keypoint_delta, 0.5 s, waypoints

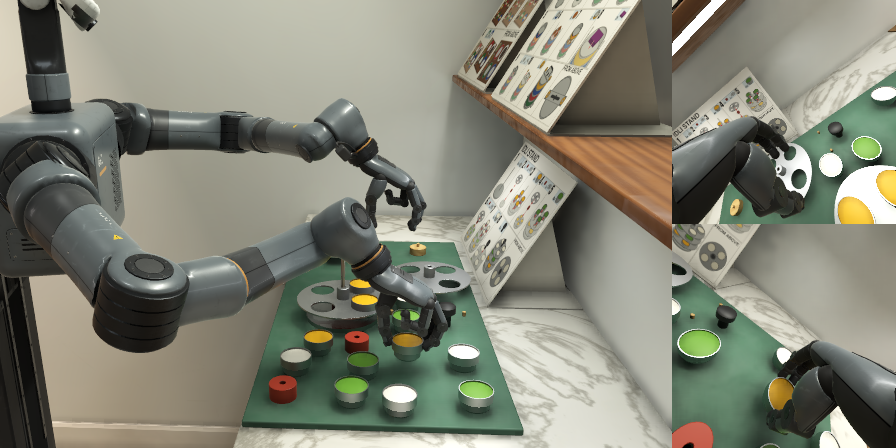R 116 493 931, 0 100 0, 100 0 -6, 43, tips 16 16 123, 26 75 124, 6 76 124, -13 40 61. L 111 382 1199, 0 100 0, -100 0 -1, 60, tips 16 -8 124, 27 -84 125, 6 -85 125, -13 -40 66. Base. Camera 561, 0 31 95, 100 0 0

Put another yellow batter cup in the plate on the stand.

R445469561520500514482500484t502522496i499490498m500489497r500501497 L527463517497500487504499512t500501500i500501500m500500500r500500500 B500500500
